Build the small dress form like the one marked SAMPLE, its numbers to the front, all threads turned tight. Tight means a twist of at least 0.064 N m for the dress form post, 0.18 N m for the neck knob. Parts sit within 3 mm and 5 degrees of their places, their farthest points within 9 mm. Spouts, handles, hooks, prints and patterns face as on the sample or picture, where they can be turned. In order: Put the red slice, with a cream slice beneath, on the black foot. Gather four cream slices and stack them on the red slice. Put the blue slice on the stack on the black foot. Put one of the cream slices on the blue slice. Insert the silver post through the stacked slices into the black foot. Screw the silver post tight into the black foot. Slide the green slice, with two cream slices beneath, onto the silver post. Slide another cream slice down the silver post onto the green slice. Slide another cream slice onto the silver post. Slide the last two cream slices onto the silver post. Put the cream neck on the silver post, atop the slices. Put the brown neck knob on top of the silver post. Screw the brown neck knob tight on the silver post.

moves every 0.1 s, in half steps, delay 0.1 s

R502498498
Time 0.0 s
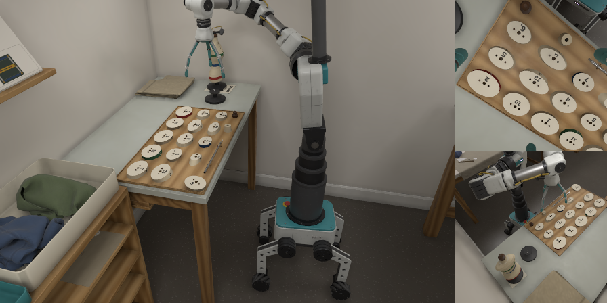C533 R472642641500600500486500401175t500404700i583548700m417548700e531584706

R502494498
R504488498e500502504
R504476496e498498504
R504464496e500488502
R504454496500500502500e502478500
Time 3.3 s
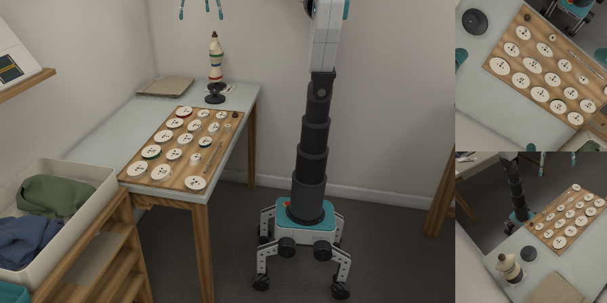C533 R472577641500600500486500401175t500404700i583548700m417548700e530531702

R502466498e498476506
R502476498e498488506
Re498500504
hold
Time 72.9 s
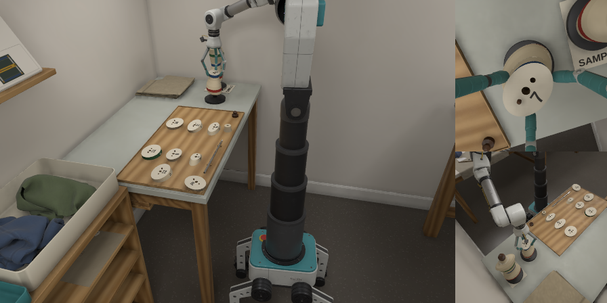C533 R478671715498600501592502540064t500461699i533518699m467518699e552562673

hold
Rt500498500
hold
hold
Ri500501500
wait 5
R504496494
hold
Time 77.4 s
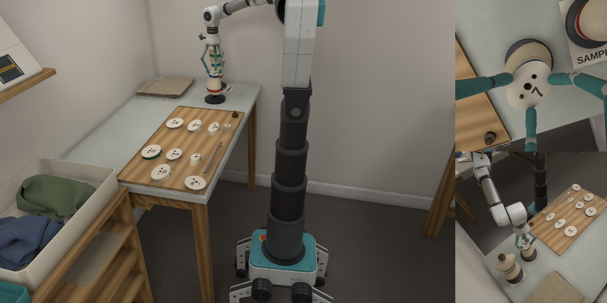C533 R478668715500600500592500540063t500461700i532518700m468519700e551562673

hold
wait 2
R502498496t500498500i502502500m498501500
R502504496500504500500
R502512494500506500500i502501500
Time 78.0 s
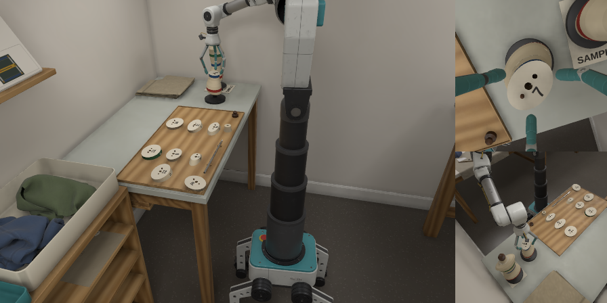C533 R478668715500600500592500540076t500455700i538522700m462522700e551562673

R502520494
R502524496
R502526496
R502522496
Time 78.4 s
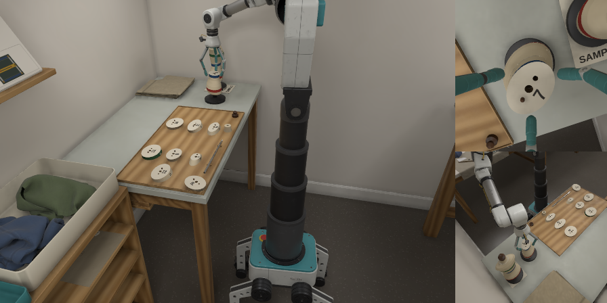C533 R477671714500600500593500538078t500454700i539523700m461523700e550563673

hold
hold
hold
Rt500506500i495497500m505497500
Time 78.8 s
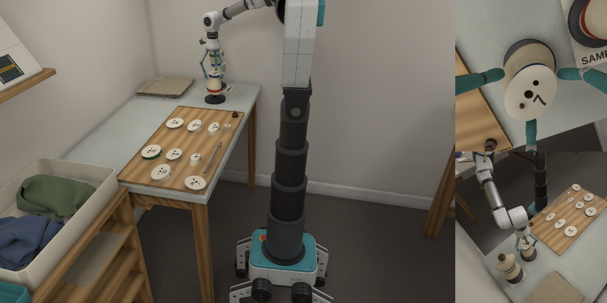C533 R477674714500600500593500538078t500454700i539523700m461523700e549564673

Rt500511500i490494500m510494500
Rt500512500i489494500m511494500
Rt500513500i489494500m511494500
Rt500505498i492496498m507496498
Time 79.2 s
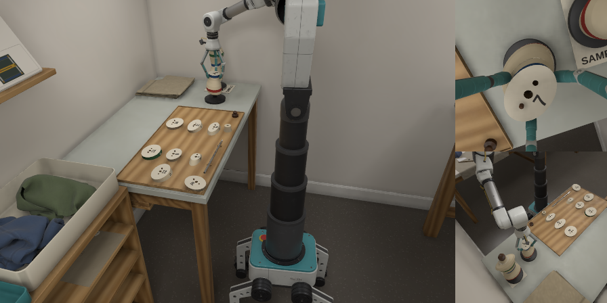C533 R477674714500600500593500538060t500465700i533519700m469519700e549564673

Rt500515496i479487494m520487494
Rt500525492i466479488m533480488
Rt500527492i466478487m534479487
Rt500527492i468478488
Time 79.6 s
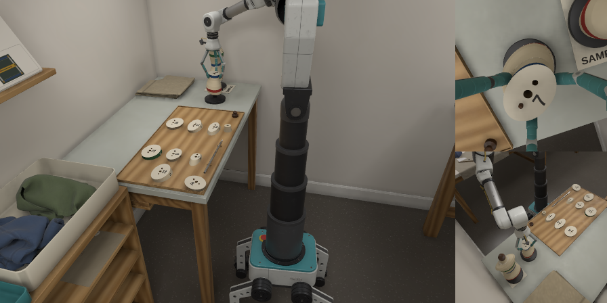C533 R478674714500600500593500538056t500466699i529519699m472518699e549564673

Ri469477488m531478488
hold
Ri470477489
hold
hold
Ri470476489
hold
Ri471475488m530477488
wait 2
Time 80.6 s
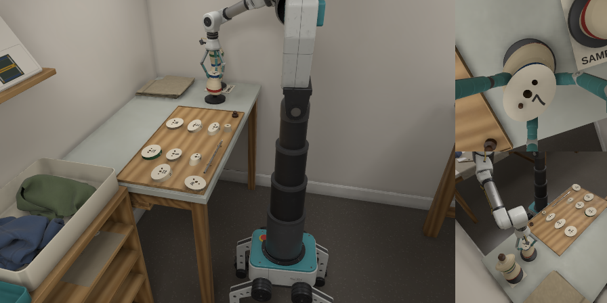C533 R478674714500600500593500538055t500465699i529518699m472518699e549564673

R502494496500502500500
R504494498500504500500t500527493m529477489
R504494498500506500500
hold
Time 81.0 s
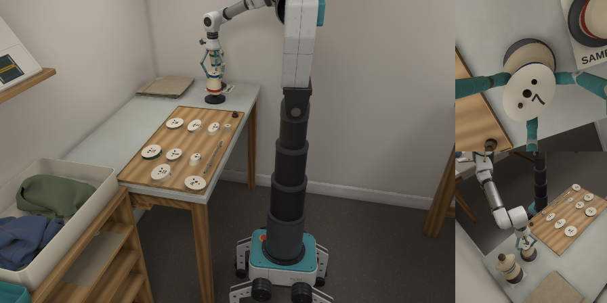C533 R478674714500600500593500537055t500465699i529518699m472518699e549564673

Ri471476489m528477489
R504496496
hold
R504496496
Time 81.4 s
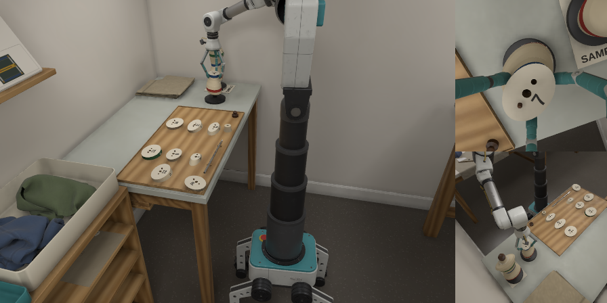C533 R478674714500600500594500535055t500464699i529517699m472517699e549564673

hold
R504496496500502500500i472475489m527477489
hold
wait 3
R504496498
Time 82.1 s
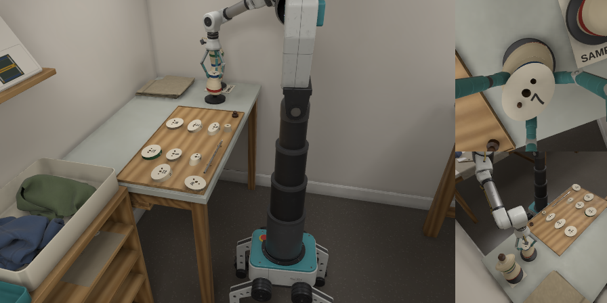C533 R478674714500600500594500534056t500464699i530516699m472516699e549564673

R506496498i472476489m526477490
R506496498500502500500
R506496498
hold
Ri473476489m525477490
hold
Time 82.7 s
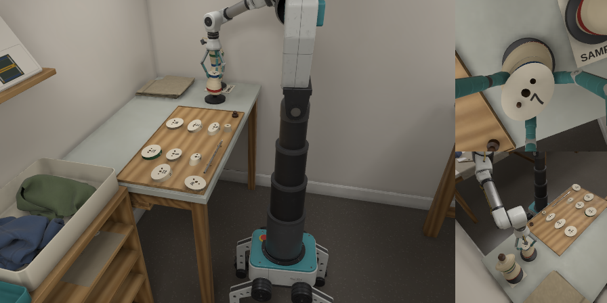C533 R478674715500600500594500534056t500463699i529516699m472516699e550564673

hold
hold
Ri475476490
R504496496
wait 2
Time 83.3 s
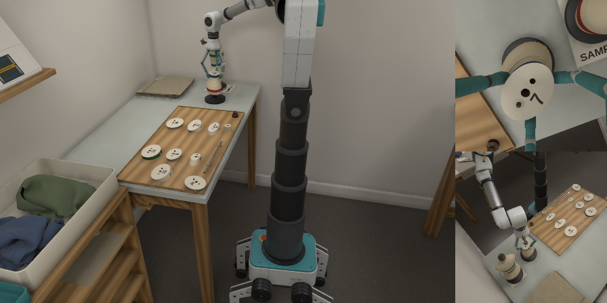C533 R479674715500600500594500534056t500462699i530516699m472515699e550564673

R504496498t500522495i480483493m519484493
Rt500508499i493494499m506494499
Rt500499500i501500500m499500500
Rt500499500i501501500m499501500
Rt500499500i502501500m499501500
R502498496t500499500i502501500m498501500
Rt500495500i506503500m494503500
Rt500492500i508505500m491506500
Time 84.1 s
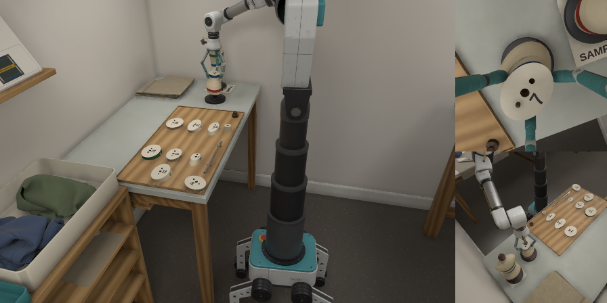C533 R479674715500600500594500534065t500458699i534518699m468517699e550564673

Ri506505500
Rt500499500
Rt500502501
hold
hold
